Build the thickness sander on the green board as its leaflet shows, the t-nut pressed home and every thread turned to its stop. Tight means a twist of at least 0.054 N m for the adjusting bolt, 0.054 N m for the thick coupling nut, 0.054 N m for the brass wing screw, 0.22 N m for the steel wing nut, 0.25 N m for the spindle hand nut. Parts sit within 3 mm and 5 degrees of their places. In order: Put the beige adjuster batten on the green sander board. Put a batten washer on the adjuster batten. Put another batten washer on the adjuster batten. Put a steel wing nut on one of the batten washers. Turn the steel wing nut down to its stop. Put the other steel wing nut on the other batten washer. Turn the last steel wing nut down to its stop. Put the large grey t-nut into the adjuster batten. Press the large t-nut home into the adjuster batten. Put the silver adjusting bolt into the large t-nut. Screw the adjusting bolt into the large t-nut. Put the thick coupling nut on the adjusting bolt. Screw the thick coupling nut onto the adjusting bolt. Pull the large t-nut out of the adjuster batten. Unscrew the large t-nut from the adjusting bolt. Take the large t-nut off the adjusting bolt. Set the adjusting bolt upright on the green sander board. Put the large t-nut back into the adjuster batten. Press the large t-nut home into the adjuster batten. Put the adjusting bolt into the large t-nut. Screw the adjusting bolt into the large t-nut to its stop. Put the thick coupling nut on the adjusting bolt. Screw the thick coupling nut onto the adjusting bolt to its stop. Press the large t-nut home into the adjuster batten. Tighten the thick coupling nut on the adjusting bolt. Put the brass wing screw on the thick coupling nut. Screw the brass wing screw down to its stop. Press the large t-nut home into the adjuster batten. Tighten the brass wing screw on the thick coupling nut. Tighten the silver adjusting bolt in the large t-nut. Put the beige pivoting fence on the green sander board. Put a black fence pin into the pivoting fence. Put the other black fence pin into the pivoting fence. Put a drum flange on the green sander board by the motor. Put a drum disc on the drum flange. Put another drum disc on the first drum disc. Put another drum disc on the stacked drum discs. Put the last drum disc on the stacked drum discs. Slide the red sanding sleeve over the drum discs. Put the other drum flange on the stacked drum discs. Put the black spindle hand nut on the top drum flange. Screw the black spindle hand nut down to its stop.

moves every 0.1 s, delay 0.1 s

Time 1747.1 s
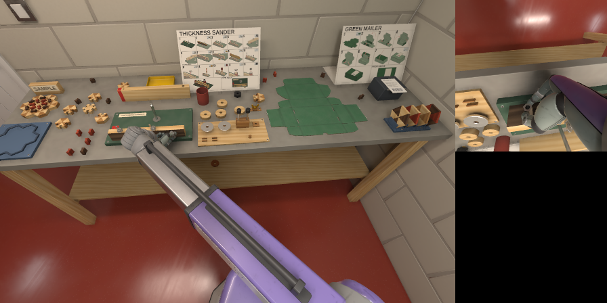C552 R436670401553527581459591497002t515532622i516563622m506536587r491532579l482532570e436628346

R501498500499500510500t501506498i501493499l501499496
R503496500497500529500m500498496r500499496l501499496
R505495500496499544500t501507498m501498496r500499496l501499496
R506495500496499550500t500505498i500497499m501499496r500499496l501500497
R507496500496500551500t500504499i500498500r500499496
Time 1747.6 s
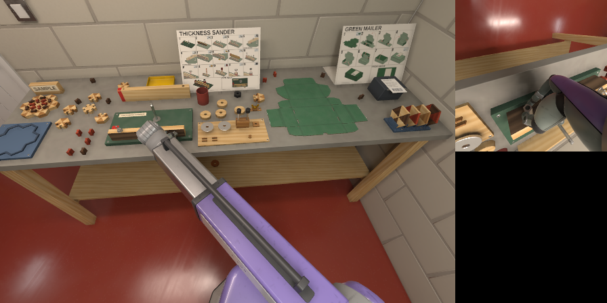C552 R436670401537548579426567494000t515532622i516560622m507533581r491530573l483531564e449624346

R507497500496500550500i500499500l500501501
R507497500496499547500t501503500m500501501r500500499l500500503
R507498501497499542500i500499500m499501503r500501501
R506499501497500538500t502503499r500501502l500501504
R505500501497500537500i500499500m500501503
